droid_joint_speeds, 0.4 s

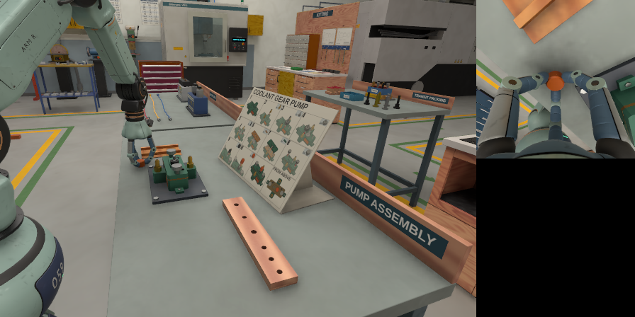R joints -58 36 104 -12 37 129, 244 423 21, 0 -1 -100, 47 -88 0, 24, tips 0 -21 146, 17 10 147, -17 10 146. Torso joints 274. Base. Camera 263 -536 409, 32 87 -38, 94 -33 2

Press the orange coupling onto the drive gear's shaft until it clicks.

[-0.02, -0.16, 0.00, 0.04, 0.16, -0.03, 0.93, 0.000, 0.000, 0.000, 0.000, 0.000, 0.000, 0.000, 0.000, 0.000, 0.000, 0.000, 0.000, 0.000]
